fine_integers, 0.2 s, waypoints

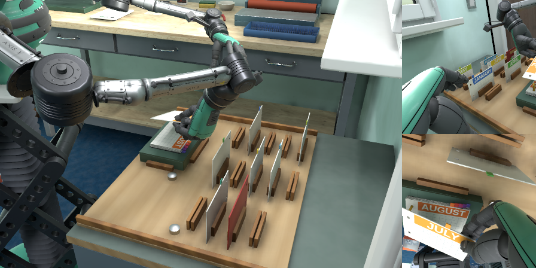R 440 -161 128, -71 64 -30, 7 -35 -93, 0, tips 15 42 124, 23 54 125, 6 52 126, -10 43 56, -22 41 51. L 573 129 136, -14 -61 -78, -55 71 -45, 96, tips 15 12 123, 21 -106 124, 4 -106 125, -13 -107 122, -28 -104 102. Base. Camera 446 -974 580, 5 86 -52, 100 -6 0
44015,-16112,12766,-18460,-5916,7096,0,1471,4151,12410,2292,5361,12504,626,5226,12565,-1048,4270,5557,-2198,4148,5113,57350,12875,13649,7143,-26032,8315,9600,1509,1201,12308,2107,-10569,12422,399,-10624,12529,-1252,-10687,12156,-2813,-10440,10220,0,0,0

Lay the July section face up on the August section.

43687,-15372,12483,-18184,-5732,7338,0,1792,6403,11458,2100,4432,12107,509,3986,11889,-1070,4292,5517,-2151,4151,5127,57316,12855,13671,7142,-26033,8319,9600,1509,1201,12308,2107,-10569,12422,399,-10624,12529,-1252,-10687,12155,-2814,-10440,10220,2,0,0
